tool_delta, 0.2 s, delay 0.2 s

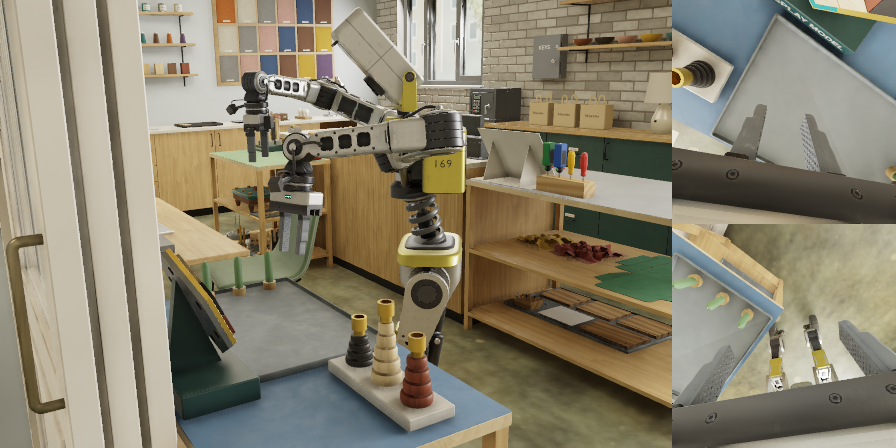R -230 235 1892, 0 100 0, 19 0 98, 110. L -102 360 1325, -11 98 -13, -76 0 65, 37. Base. Camera 1417, -1 23 97, 100 3 0

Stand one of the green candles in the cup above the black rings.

R500500500 L484602518500506500500 B500500500
